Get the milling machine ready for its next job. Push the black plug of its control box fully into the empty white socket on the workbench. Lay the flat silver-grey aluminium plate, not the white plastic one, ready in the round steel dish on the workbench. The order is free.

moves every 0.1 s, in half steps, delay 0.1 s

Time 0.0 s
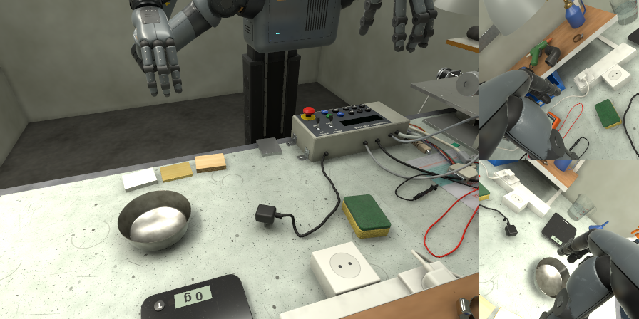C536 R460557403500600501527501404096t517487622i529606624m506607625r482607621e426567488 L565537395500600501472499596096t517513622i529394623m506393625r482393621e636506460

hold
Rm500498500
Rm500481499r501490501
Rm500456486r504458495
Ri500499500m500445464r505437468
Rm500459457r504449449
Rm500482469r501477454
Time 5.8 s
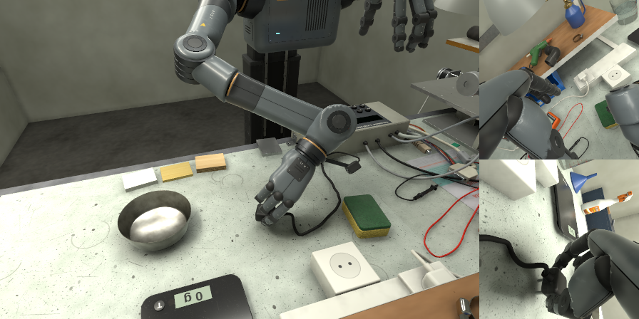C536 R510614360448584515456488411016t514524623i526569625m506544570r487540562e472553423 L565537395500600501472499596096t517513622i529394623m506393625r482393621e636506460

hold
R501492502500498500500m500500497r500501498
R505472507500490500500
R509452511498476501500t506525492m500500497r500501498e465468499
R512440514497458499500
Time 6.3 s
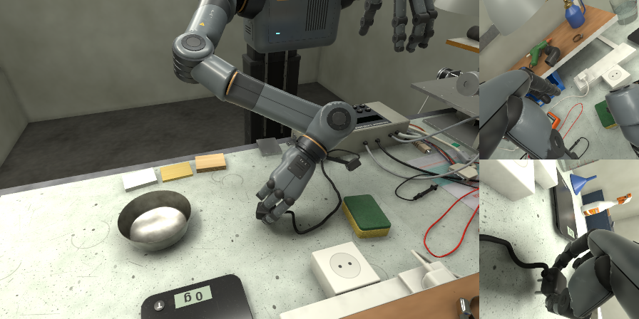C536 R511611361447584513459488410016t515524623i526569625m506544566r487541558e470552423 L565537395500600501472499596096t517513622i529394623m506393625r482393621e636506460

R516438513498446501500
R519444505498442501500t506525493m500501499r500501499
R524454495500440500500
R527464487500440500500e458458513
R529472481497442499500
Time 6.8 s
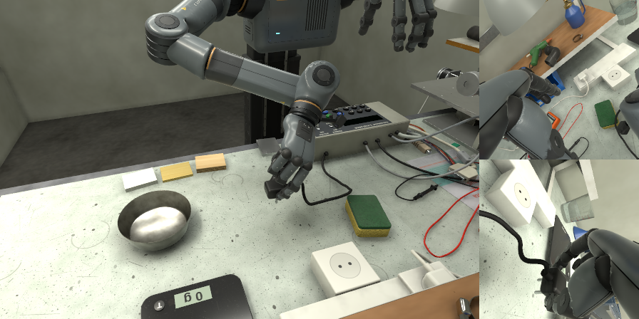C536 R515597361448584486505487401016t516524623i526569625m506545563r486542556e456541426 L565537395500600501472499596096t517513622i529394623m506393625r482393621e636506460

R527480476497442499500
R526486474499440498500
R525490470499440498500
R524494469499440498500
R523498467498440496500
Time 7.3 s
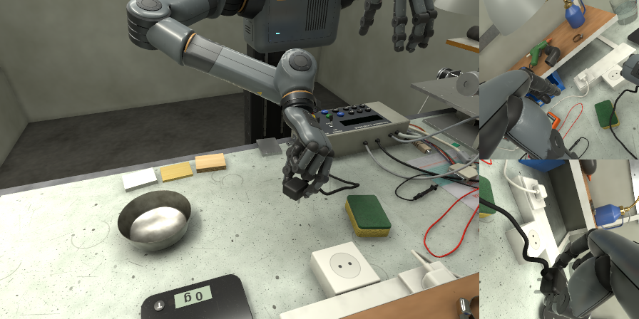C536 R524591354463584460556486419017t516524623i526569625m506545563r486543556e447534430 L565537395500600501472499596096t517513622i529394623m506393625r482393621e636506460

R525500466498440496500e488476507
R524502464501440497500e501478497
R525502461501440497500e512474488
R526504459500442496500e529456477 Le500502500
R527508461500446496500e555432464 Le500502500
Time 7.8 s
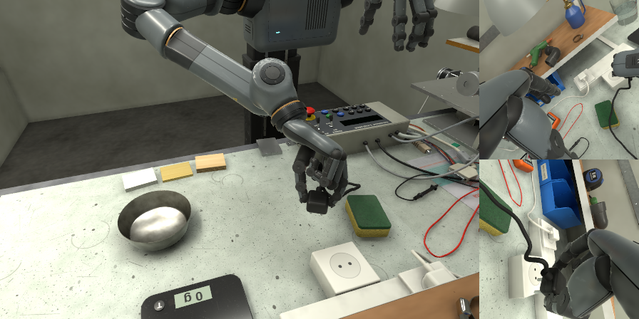C536 R531592344490584447591485461017t517524623i526569625m506545563r486543556e445528431 L565537395500600501472499596096t517513622i529394623m506393625r482393621e636505460

R525506461500456496500e577418457
R519506462499466498500e590426461
R515506463497470499500e590452467
R514512466500474500500e579490472
R511526465501484502500e557530476
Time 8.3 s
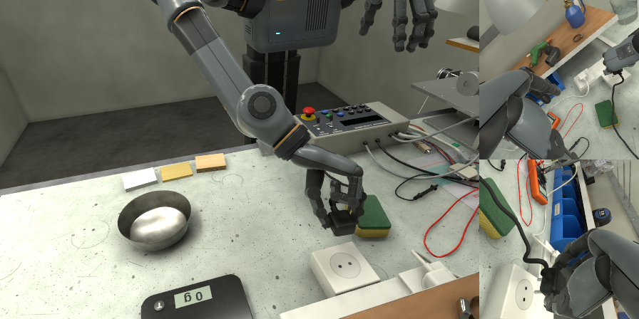C536 R538594334514584447599483499017t517524623i526569625m506545563r486543556e465511421 L565537395500600501472499596096t517513622i529394623m506393625r482393621e636506460

R510530472501492502500
R505520487
hold
hold
R499498503
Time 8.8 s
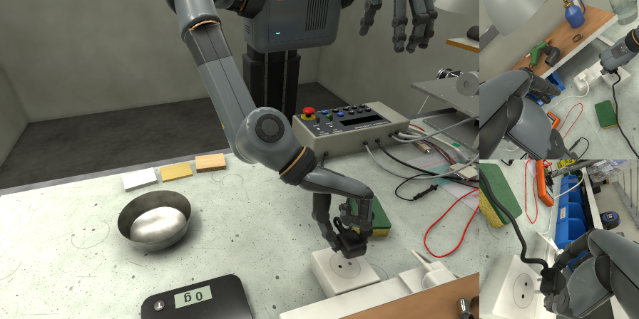C536 R541599328517584449599484507017t517524623i526569625m506545563r486543556e474517417 L565537395500600501472499596096t517513622i529394623m506393625r482393621e636506460

hold
hold
R498508496501498502500
R500516494500496506500
R500520496500496506500e514518496
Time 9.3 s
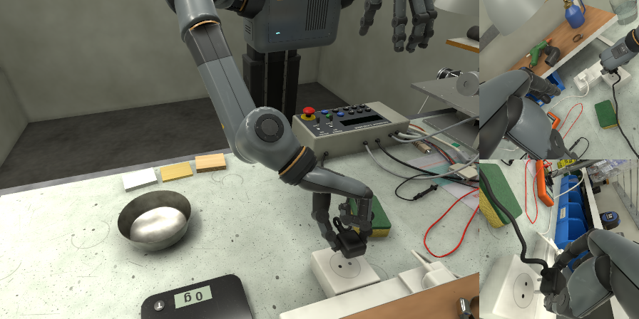C536 R540599328517584449599484507017t517524623i526569625m506545563r486543556e475517417 L565537395500600501472499596096t517513622i529394623m506393625r482393621e636506460

R499518498500496504500e504520498
R500512500e500514500
hold
hold
hold
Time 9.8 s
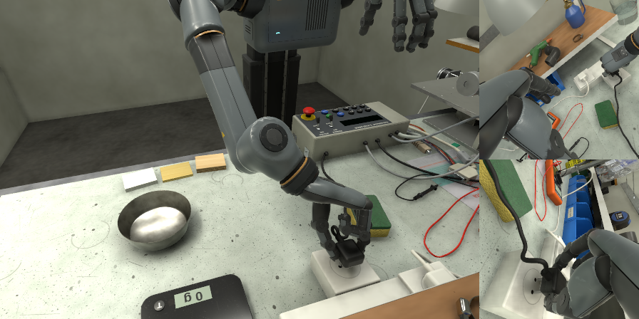C536 R540603327515585449599488509017t517524623i526569625m506545563r486543556e477521417 L565537395500600501472499596096t517513622i529394623m506393625r482393621e636506460

hold
hold
R499500503499500503500
R499502503497498503500
R501504502496498502500
R501508502
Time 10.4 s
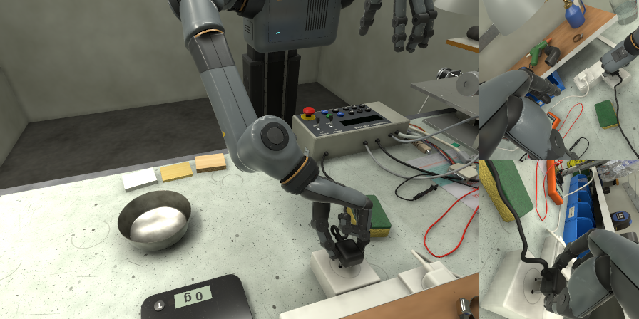C536 R540603327514584448599489510017t517524623i526569625m506545563r486543556e477521417 L565537395500600501472499596096t517513622i529394623m506393625r482393621e636506460

R499512503
R498512501
R500510500
R498512501
R498516501 L500500500
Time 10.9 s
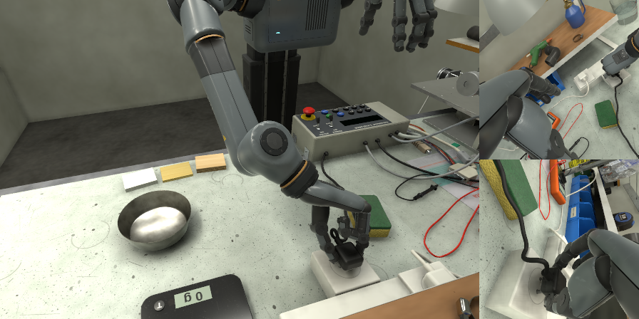C536 R540606327515584447599489510017t516524623i526569625m506545563r486543556e477523417 L565537395500600501472499596096t517513622i529394623m506393625r482393621e636506460

R498518501
R499502498500500500500
R499500498t507525492
hold
hold
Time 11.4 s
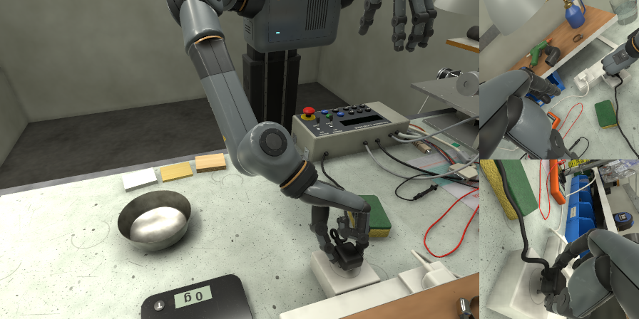C536 R540606327515583447599489510017t516524623i526569625m506545563r486543556e476523417 L565537395500600501472499596096t517513622i529394623m506393625r482393621e636506460

hold
hold
Rt505523493i498477492
R500504500501500502500t502510498i499489498
Rt500499500i500501500
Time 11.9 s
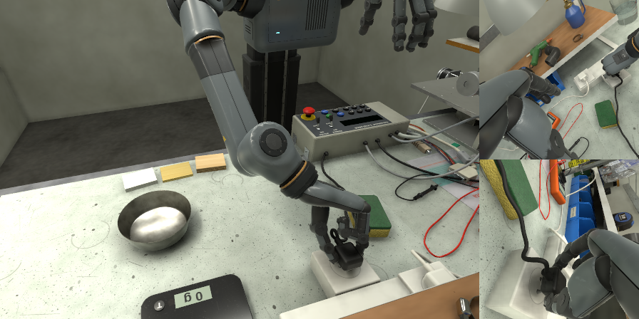C536 R540606327515583447599489510017t517524623i526569625m506545563r486543556e476523417 L565537395500600501472499596096t517513622i529394623m506393625r482393621e636506460

hold
R498504501t500499500i500501500
Rt500498500i500502500
Rt500496500i500503500
Rt501495500i501505500m500499505r500499505
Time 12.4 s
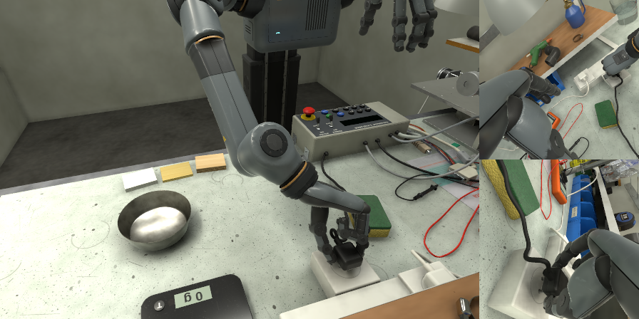C536 R540606327514584447599490510021t516521623i526572625m506545563r486543556e476523417 L565537395500600501472499596096t517513622i529394623m506393625r482393621e636506460

Ri500503500m500498507
Rt500499500i500501500m500498508r500499505
Rt500499500i500501500m500500506r500499505
R500492500t500499500m500501505r500499505
R500482500r500499504
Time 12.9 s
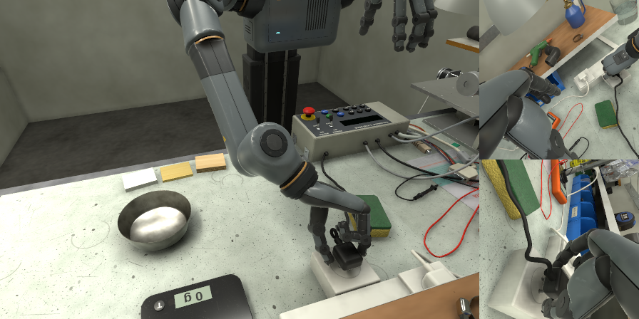C536 R540606327514584447599490510026t517517623i526576625m506543572r487541562e476523417 L565537395500600501472499596096t517513622i529394623m506393625r482393621e636506460

R497470499t500499500
R494462500r500500501e486478504
R481468497e483484505
R465486493e481496506
R461500495
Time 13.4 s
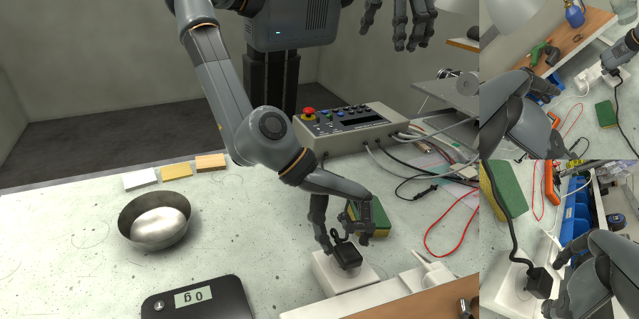C536 R538599327514584447599490510028t517516623i526577625m506544575r487540566e474518417 L565537395500600501472499596096t517513622i529394623m506393625r482393621e636505460

R469502493
R483502496
hold
hold
R500500500
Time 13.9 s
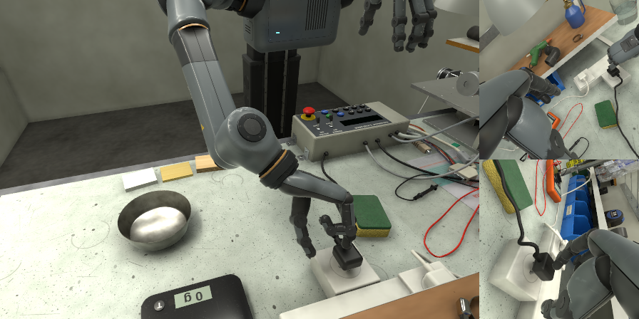C536 R532599326514584447599490510028t517516623i526577625m506544575r487540566e471519418 L565537395500600501472499596096t517513622i529394623m506393625r482393621e636505460

hold
hold
R501502502
R503506501
R500510500
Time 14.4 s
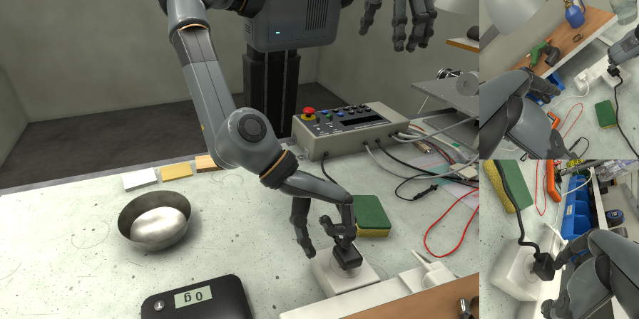C536 R532600326514584447599490510028t517516623i526577625m506544575r487540566e471519418 L565537395500600501472499596096t517513622i529394623m506393625r482393621e636505460

R500512500
R500514500
R500518500
R498520501
R498524501
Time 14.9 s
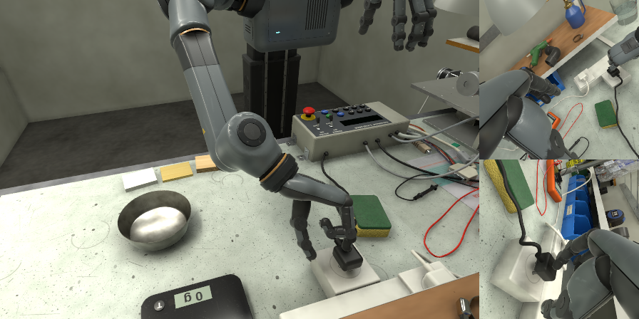C536 R532601326515583447599489510028t517516623i526577625m506544575r487540566e472521418 L565537396500600501472499596096t517513622i529394623m506393625r482393621e636505460

R497528499
R501522497
R498526501
R498530501502500504500i500500501
R497534499
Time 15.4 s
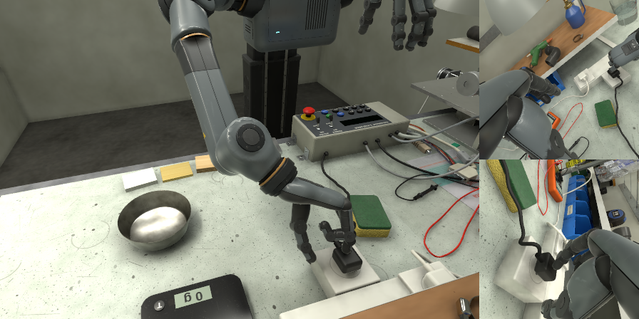C536 R532603326516583447599488510028t517516623i526577625m506544575r487540566e472523418 L565536396500600501472499596096t517513622i529394623m506393625r482393621e636505460

R497538499
R497542499
R497546499
R497550499
R497554499
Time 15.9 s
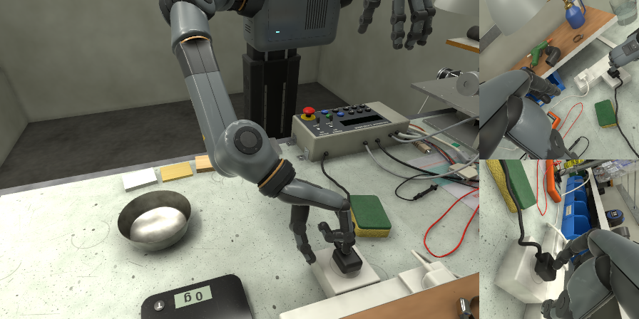C536 R532604326517583447599486510028t517516623i526578625m506544575r487540566e472525418 L565536397500600500472500596096t517513622i529394623m506393625r482393621e636505460

R499552498 L500504489
R497556499
R497562499
R497566499
R500510489503500501500
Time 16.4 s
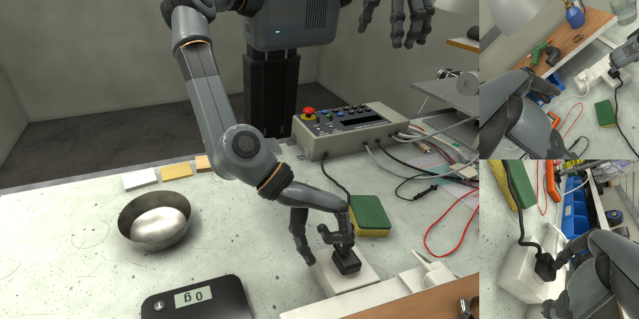C536 R532604326519582446598484510028t517516623i526577625m506544575r487540566e472527418 L565536397500600500472500596096t517513622i529394623m506393625r482393621e636505460

hold
hold
R501510502
R501510502
hold
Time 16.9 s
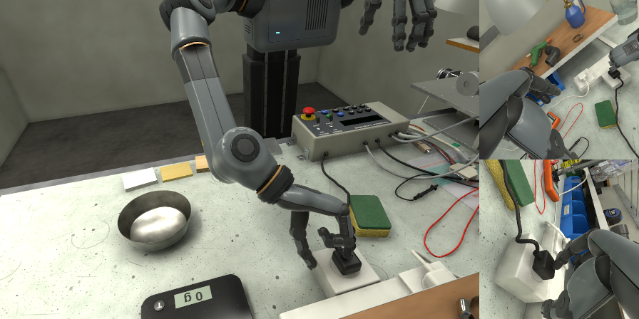C536 R532604324519583447598483510028t517516623i526577625m506544575r487540566e472527418 L565537396500600501472499596096t517513622i529394623m506393625r482393621e636505460

hold
R500504500e500492500 L500496496e500492500
R500488500e502480499 L501480497e500478500
R500468500e500464500 L502462499e500464500
R500450500498500501500i500500499e498452501 L501450502e500456500
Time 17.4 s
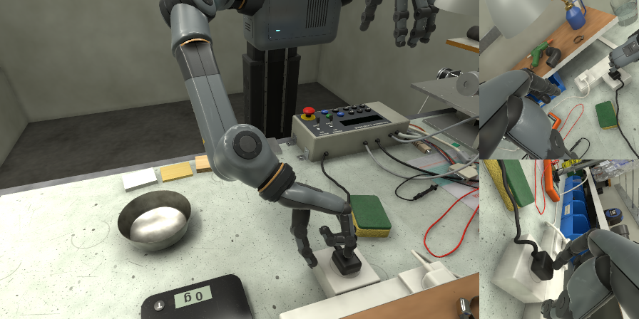C536 R533603324519583447598484510028t517516623i526577626m506544575r487540566e472525418 L565534395500600501472499596096t517513622i529394623m506393625r482393621e636503460

R500448504e498450501 L500448504e500454500
R499450503e498452501 L499452503e500454500
R500454500e500454500 L500456500e500454500
R499456498e502456499 L501456497e500454500
R500458500e502456499 L501458497e500456500
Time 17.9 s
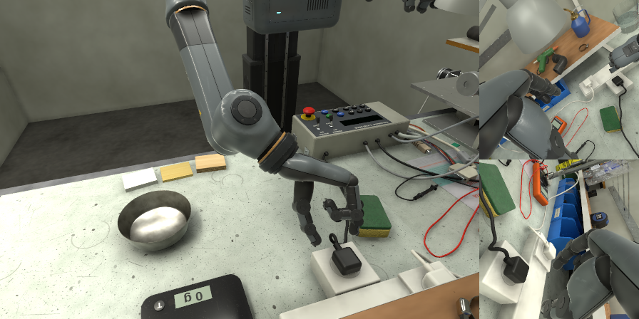C536 R532589325518583447598485510028t517516623i526577625m506544575r487540566e472512418 L565520395500600501473499596096t517513622i529394623m506393625r482393621e636491460

R500466500e504464498 L500466500e502462499
R501480502e504478498 L499482503e502474499
hold
hold
hold
